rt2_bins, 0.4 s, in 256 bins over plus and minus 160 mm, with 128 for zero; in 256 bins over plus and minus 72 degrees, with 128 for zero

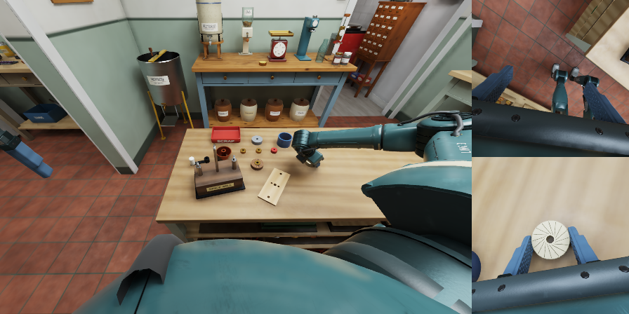R 415 -529 19, 7 -61 -79, -99 -11 -1, 54. L 421 292 300, 0 0 -100, 0 -100 0, 110. Base. Head -23 46. Camera 104 -31 532, 64 -27 -72, -39 -92 0

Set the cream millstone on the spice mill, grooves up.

0 129 142 152 128 128 136 152 128 128 128 128 128 128 0 128 128 128 128 128
